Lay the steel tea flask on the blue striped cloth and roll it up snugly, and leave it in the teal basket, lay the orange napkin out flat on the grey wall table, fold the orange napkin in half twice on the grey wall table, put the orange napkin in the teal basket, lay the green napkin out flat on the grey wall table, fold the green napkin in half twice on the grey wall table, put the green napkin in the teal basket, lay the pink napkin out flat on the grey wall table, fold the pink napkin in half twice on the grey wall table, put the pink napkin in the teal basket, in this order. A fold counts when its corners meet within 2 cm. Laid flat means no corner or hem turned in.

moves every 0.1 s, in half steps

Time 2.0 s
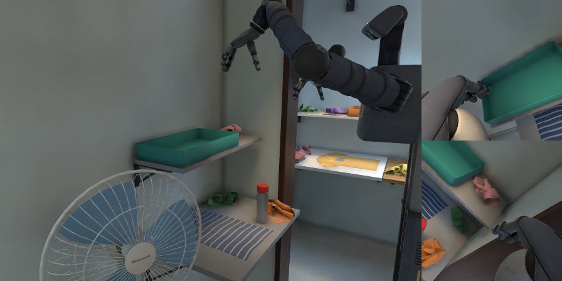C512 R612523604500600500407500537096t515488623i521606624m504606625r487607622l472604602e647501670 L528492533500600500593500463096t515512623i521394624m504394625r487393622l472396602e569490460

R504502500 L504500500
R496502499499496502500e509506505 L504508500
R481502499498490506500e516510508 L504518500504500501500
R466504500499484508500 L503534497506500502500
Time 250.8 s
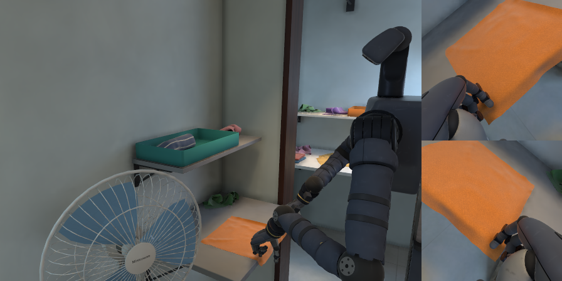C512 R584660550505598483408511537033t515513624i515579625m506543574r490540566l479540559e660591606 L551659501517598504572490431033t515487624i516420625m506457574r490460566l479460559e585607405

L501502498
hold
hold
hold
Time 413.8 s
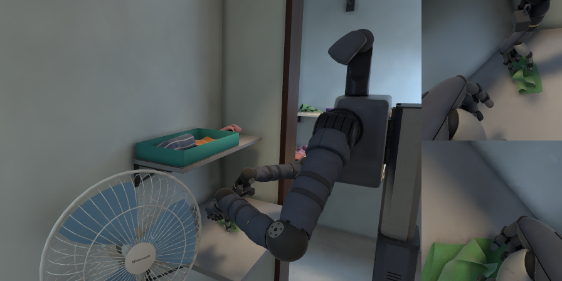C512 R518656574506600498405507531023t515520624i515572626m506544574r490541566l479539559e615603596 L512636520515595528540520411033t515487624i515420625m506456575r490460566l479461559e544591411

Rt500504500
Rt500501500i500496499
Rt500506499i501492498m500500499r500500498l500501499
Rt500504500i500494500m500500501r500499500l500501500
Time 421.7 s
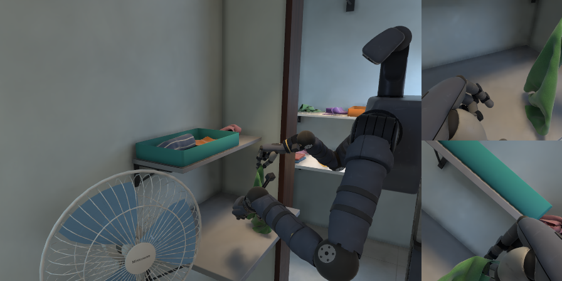C512 R552592563457589517417454532000t514539625i516552626m506545563r490543556l478542551e647597597 L539627518539578549574505433033t515487624i515420625m506456575r490460566l479461559e571601405

R510446502506502513500 L506492513506494490500
R511444500504502512500 L506492513506494490500
R511442500505502510500 L507494516506496490500
R508442501505502510500 L507494516505496491500
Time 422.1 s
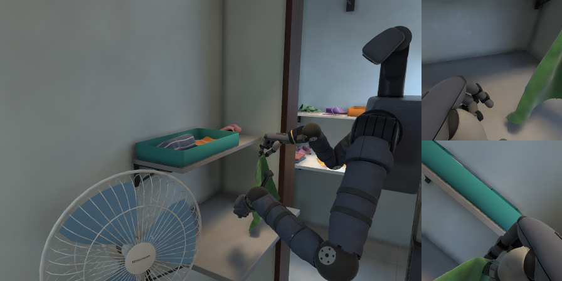C512 R554579564450584520422446531000t514539625i516552626m506545563r490543556l478542551e644595597 L540625522543573554577503436033t515487624i515420625m506456575r490460566l479461559e572603408

R506444500505502510500e477484508 L505492515505494491500
R506446500505502510500e477482508 L506492513506496490500
R506456500505502510500e483486506 L506494511505496491500
R504468500e486492503 L503496508504496495500
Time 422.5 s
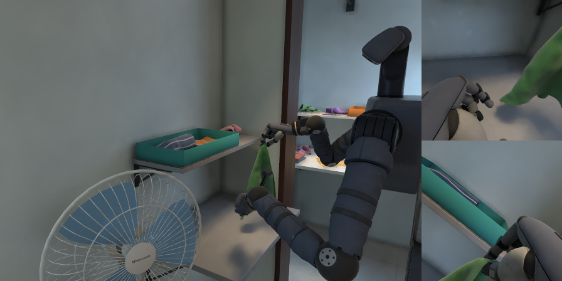C512 R555568564444579524427439530000t514539625i516552626m506545563r490543556l478542551e640592599 L541623525545568558579500439033t515487624i515420625m506456575r490460566l479461559e574605410

R502482501501500503500 L502498505
hold
hold
hold
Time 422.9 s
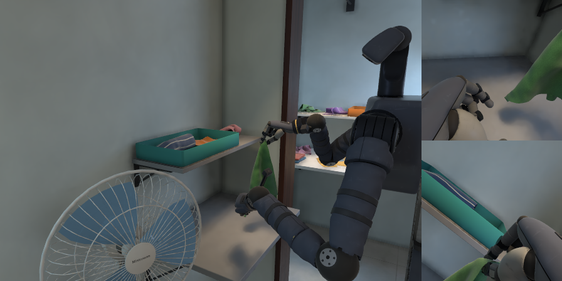C512 R555567564443579524427438530000t514539625i516552626m506545563r490543556l478542551e639591599 L541623525545567559579500439033t515487624i515420625m506456575r490460566l479461559e574605410

hold
hold
hold
hold
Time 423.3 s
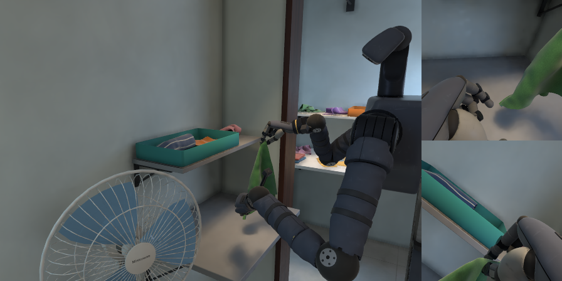C512 R555567564443579524427438530000t514539625i516552626m506545563r490543556l478542551e639591599 L541623525545567559579500439033t515487624i515420625m506456575r490460566l479461559e574605410

hold
hold
hold
hold
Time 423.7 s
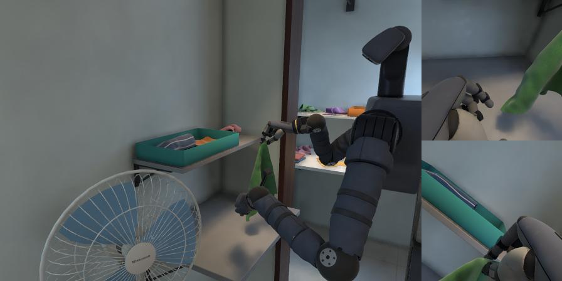C512 R555567564443579524427439530000t514539625i516552626m506545563r490543556l478542551e639591599 L541623525545567559579500439033t515487624i515420625m506456575r490460566l479461559e574605410

hold
hold
hold
hold
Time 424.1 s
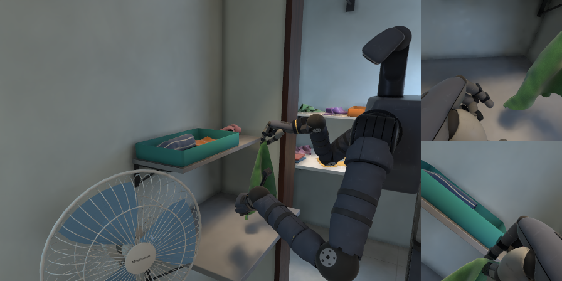C512 R555567564443579524427439530000t514539625i516552626m506545563r490543556l478542551e639591599 L541623525545567559579500439033t515487624i515420625m506456575r490460566l479461559e574605410

hold
hold
hold
hold
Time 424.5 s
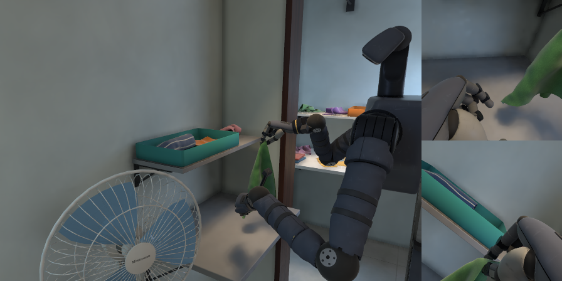C512 R555567564443579524427439530000t514539625i516552626m506545563r490543556l478542551e639591599 L541623525545567559579500439033t515487624i515420625m506456575r490460566l479461559e574605410

hold
hold
hold
hold
